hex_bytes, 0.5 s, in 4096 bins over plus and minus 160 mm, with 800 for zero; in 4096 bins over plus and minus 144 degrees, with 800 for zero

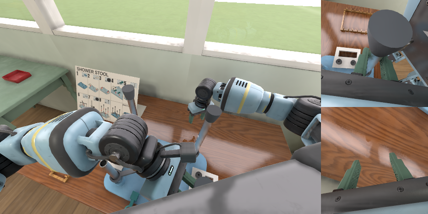R 193 542 407, 2 100 0, -94 2 -34, 60. L 79 342 41, 69 64 -35, -44 -1 -90, 24. Base. Camera 652, 0 74 67, 100 0 0

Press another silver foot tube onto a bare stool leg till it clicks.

80080080080080080075478080286D800800800FEE800800800
